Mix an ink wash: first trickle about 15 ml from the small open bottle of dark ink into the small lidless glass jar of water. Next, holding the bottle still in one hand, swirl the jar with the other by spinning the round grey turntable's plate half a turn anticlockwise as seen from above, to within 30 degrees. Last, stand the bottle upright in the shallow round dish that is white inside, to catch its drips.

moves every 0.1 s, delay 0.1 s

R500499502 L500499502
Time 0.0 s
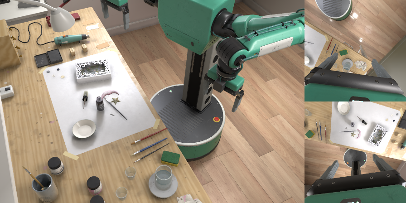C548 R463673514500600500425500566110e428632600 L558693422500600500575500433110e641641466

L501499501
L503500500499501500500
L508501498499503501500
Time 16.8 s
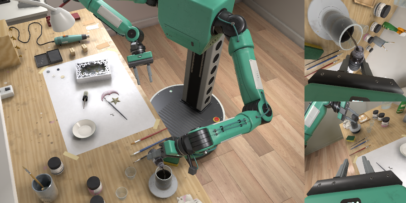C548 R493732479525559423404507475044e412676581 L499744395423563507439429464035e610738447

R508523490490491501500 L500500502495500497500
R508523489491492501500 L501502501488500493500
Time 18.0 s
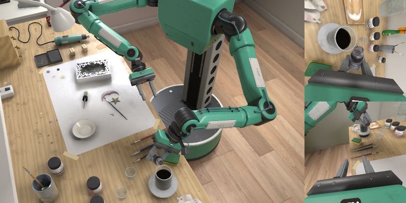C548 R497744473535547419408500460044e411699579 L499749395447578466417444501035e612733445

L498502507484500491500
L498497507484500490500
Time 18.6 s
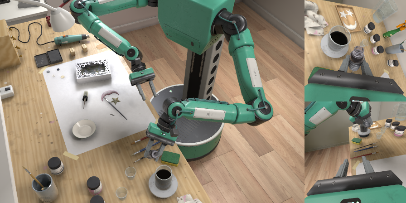C548 R497744473535547419408500460044e411699579 L497748398462572441408464516035e608732444

R500499501
L500498501500500500500
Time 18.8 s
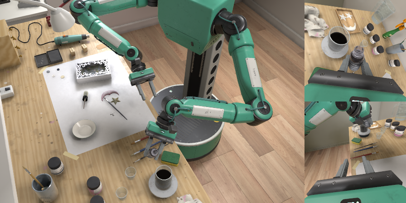C548 R497744473535547419408500460044e411699579 L498748398462571441408464516035e608732444

hold
hold
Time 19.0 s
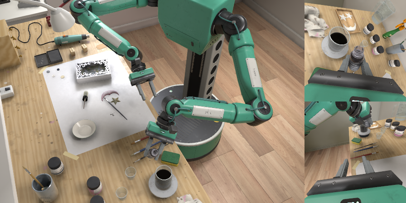C548 R497744473535547419408500460044e411699579 L498748398462571441408464516035e608732444

R500498502
hold
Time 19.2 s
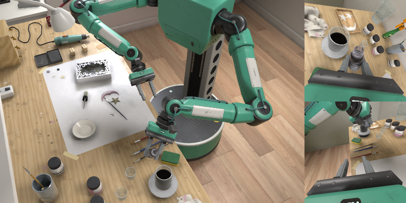C548 R497744473535547419408500460044e411699579 L497748398462571441408464516035e607732444

R500498502
hold
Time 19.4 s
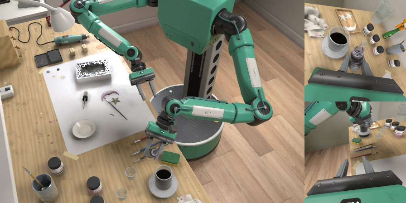C548 R497744473535547419408500460044e411699579 L497748398462571441408464516035e607732444

hold
hold
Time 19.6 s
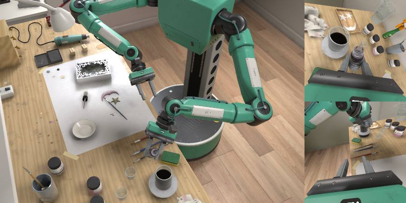C548 R497744473535547419408500460044e411699579 L497748398462571441408464516035e607732444

L498499506498503500500
L496498512497506500500
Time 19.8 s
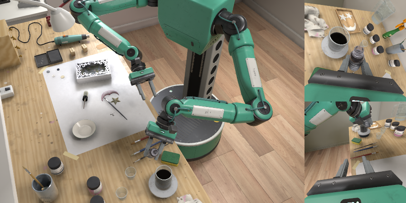C548 R497744473535547419408500460044e411699579 L497748399462571441408464516035e608732444

L495498519495509500500
L495499524494512500500
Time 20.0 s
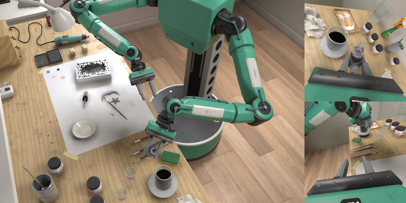C548 R497744473535547419408500460044e411699579 L496747402458569441409465524035e609732444

L496500529492515500500
L497500531491517500500
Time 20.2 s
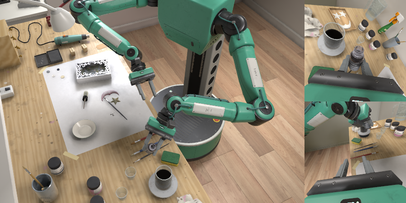C548 R497744473535547419408500460044e411699579 L495748408452565442413467536035e612733445

L499501532491518500500
L500502532492518500500
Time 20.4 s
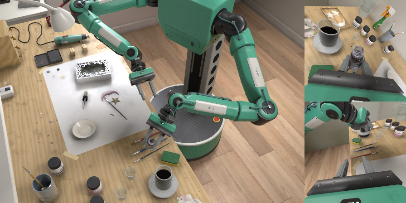C548 R497744473535547419408500460044e411699579 L495748413446562443416469545035e616733446

L500502532491518500500
L500502531491517500500
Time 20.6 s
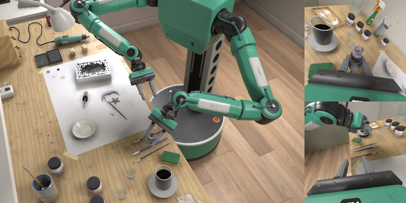C548 R497744473535547419408500460044e411699579 L495748420439559447423472558035e621732447

L501503531491517500500
L502503531491517501500
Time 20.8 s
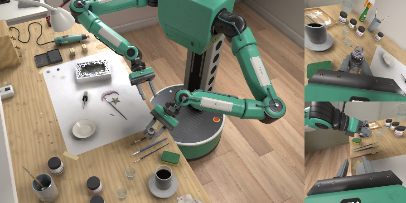C548 R497744473535547419408500460044e411699579 L495749426433556451431477568035e625732448

L502504532491518501500
L502504533492518500500
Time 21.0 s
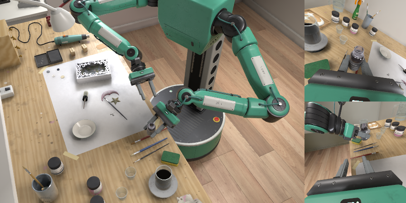C548 R497744473535547419408500460044e411699579 L495750432427552456440481578035e629731449

L503505534492518500500
L503505535491517500500
